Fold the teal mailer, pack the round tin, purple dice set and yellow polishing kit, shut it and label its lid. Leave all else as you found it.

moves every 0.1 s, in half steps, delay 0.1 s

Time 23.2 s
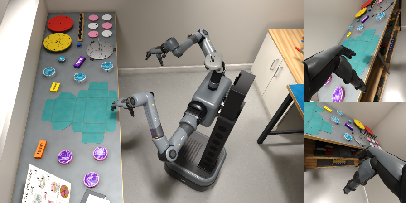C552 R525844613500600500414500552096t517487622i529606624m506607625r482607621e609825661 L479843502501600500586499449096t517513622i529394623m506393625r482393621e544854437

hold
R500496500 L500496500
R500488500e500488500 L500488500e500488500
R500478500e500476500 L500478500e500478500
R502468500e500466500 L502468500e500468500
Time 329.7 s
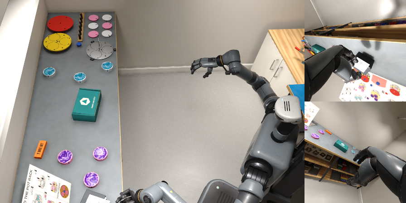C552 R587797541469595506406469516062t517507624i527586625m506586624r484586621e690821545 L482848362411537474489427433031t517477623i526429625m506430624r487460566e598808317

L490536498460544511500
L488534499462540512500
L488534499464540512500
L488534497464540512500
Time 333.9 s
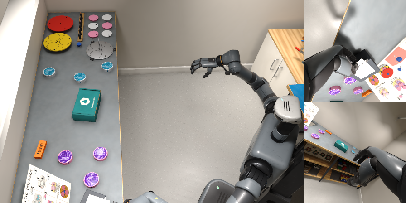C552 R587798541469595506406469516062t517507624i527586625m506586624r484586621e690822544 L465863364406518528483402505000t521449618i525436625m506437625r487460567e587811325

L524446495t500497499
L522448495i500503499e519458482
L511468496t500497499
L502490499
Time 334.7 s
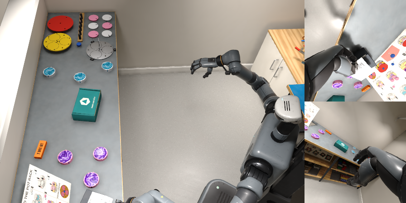C552 R587797541469595506406469516062t517507624i527586625m506586624r484586621e690822544 L470852363406518528483402505000t521448617i525436625m506438625r487460567e591801321

L565480581495504495500
L564480583496504493500
L563480581496504493500
R498500500 L563482579495506495500
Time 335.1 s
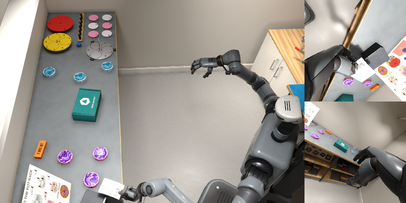C552 R588797541469595506406469516062t517507624i527586625m506586624r484586621e690822544 L484848381408524530478403509000t521448617i525436625m506438625r487460567e592796320

L563482579497506495500
L565480581498504493500
L565480581496504493500
L563482579495504495500
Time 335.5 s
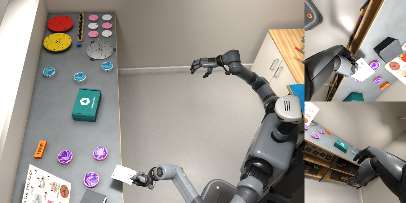C552 R588797541469595506406469516062t517507624i527586625m506586624r484586621e690822544 L498844399410528532474404512000t521448617i525436625m506438625r487460567e591795321

L561482578497504495500e472540524
L561482580498504493500
L563482581498504493500
L563482581496506493500
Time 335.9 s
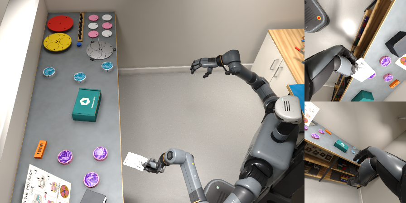C552 R587797541469595506406469516062t517507624i527586625m506586624r484586621e690822544 L514839419412534534470406516000t521448617i525436625m506438625r487460567e582805329

L563482579
L560482576497504495500
L536488546
hold
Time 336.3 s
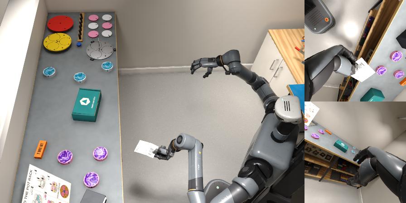C552 R588797541469595506406469516062t517507624i527586625m506586624r484586621e690822544 L525836433415537536468407520000t521448617i525436625m506438625r487460567e575810338

L500500500
hold
hold
B504500497
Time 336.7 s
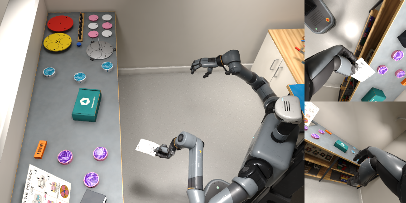C552 R587797541469595506406469516062t517507624i527586625m506586624r484586621e690822544 L526836434415538536468407520000t521448617i525436625m506438625r487460567e574811340

B512500492
B521500485
B530499480
R494504507 B538499475
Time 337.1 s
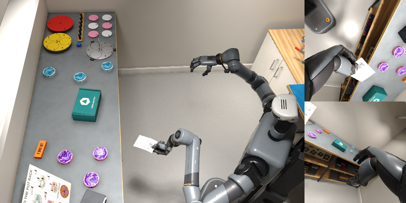C552 R586797548469595507407468520062t517507624i527586625m506586624r484586621e688822548 L520836443416537540469407521000t521448617i525436625m506438625r487460567e564811348

L497502505 B544499471
B550499468
B556498463
B562498459
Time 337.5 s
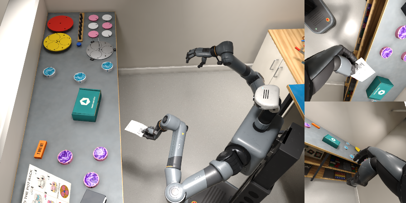C552 R581797566470595509409469528062t517507624i527586625m506586624r484586621e684822555 L507836466420537546470407523000t521448617i525436625m506438625r487460567e546811364

R499502504 B565497457
B568497456
B570497454
B570497455
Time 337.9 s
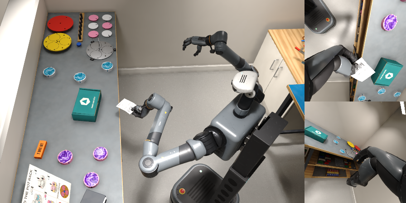C552 R578797597472595514414469541062t517507624i527586625m506586624r484586621e677822573 L489836511428538558474407528000t521448617i525436625m506438625r487460567e510811407

B570497454
B568497456
B565497458
R502500500 B562497460
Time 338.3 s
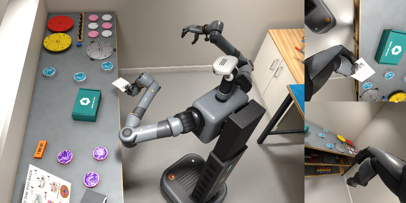C552 R578797623474595517420469551062t517507624i527586625m506586624r484586621e674822584 L479836547435538566478408531000t521448617i525436625m506438625r487460567e490811437

B557498463
B551498468
B544498472
R501496494500500500500 B538499476
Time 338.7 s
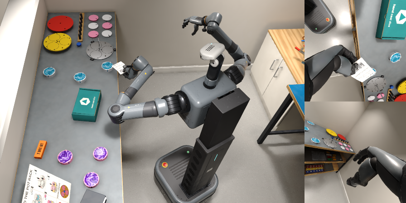C552 R581798646476595520426469560062t517507624i527586625m506586624r484586621e672822597 L474836582443538573481408533000t521448617i525436625m506438625r487460567e473811473

B530499482
L501498494 B521499487
B513499491
L501496494500500500500 B505499498
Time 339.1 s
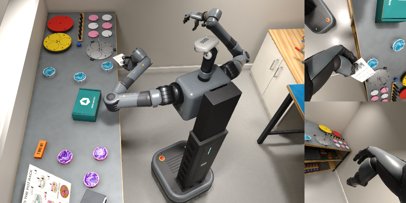C552 R583798658477595521429469564062t517507624i527586625m506586624r484586621e672822605 L473837599447538576483408534000t521448617i525436625m506438625r487460567e465811493

B501499504
B501499513
R499500498 B503499522
R495502503 L498502501 B504499533
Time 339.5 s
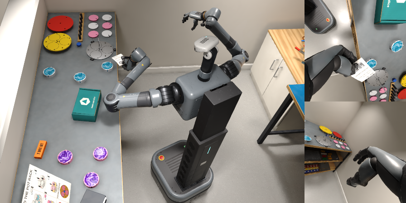C552 R580797657476595520428469562062t517507624i527586625m506586624r484586621e670822607 L471836596445538575482408534000t521448617i525436625m506438625r487460567e464811492

R493502502 L496502499 B505500542
B506500551
B506500558
L499500498 B507500565
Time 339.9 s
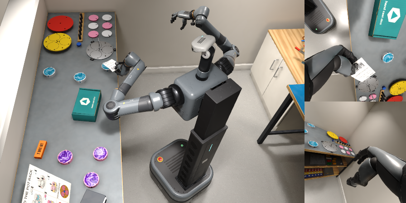C552 R554797655474595516419469550062t517507624i527586625m506586624r484586621e650822620 L457836578434538565477408531000t521448617i525436625m506438625r487460567e467811474

B508500571
R498500500 B509500576
L498500500 B510500580
B510500583
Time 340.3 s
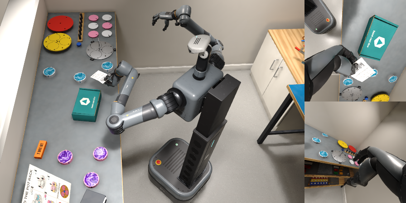C552 R525797648471595511411469534062t517507624i527586625m506586624r484586621e630822630 L444836554423538552472408526000t521448617i525436625m506438625r487460567e472811456

B510500585
B510500586
R500498498 B510500585
B510500583
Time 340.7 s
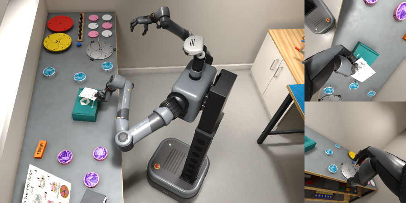C552 R490797630469595504406469512062t517507624i527586625m506586624r484586621e597822638 L434836519413538532466408518000t521448617i525436625m506438625r487460567e485811431

B510500579
B509500575
R502500500 B508500569
B508500563
